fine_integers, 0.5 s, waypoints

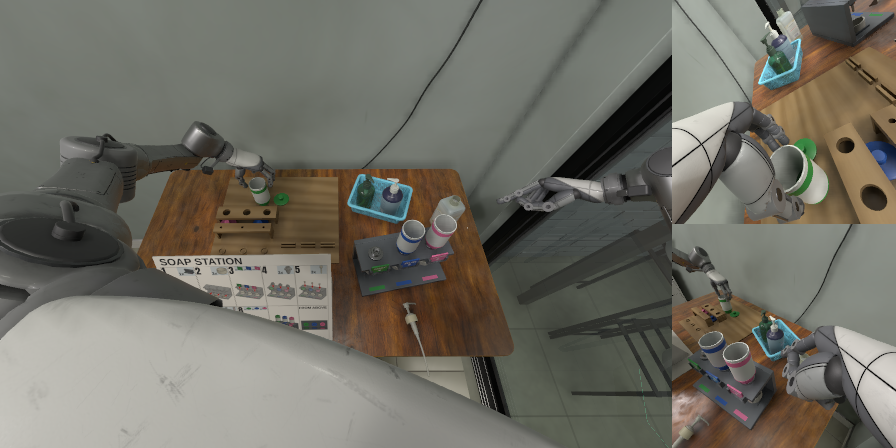R 619 -262 300, -47 33 -82, 68 73 -10, 0, tips 27 85 103, 30 114 134, 5 43 70, -11 40 63. L 592 514 112, 0 0 -100, -54 84 0, 68, tips 12 -9 134, 26 -93 135, 7 -93 135, -11 -44 71. Base. Head 22 58. Camera 121 27 847, 49 20 -85, 37 -93 0
61854,-26152,29980,-9633,-23490,-1729,0,2712,8524,10273,3031,11434,13408,529,4334,7033,-1080,4034,6299,59181,51387,11203,8873,-30085,20,6850,1173,-864,13376,2563,-9339,13521,702,-9327,13501,-1113,-4385,7090,0,0,0,3816,10137

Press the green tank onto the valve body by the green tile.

61860,-26135,29999,-9625,-23487,-1741,0,2736,8558,10206,3081,11819,13175,563,4324,7002,-1081,4014,6375,59169,51302,10681,8888,-30105,-14,6853,1161,-892,13375,2558,-9323,13521,702,-9371,13498,-1111,-4385,7099,-3,1,0,3811,10136
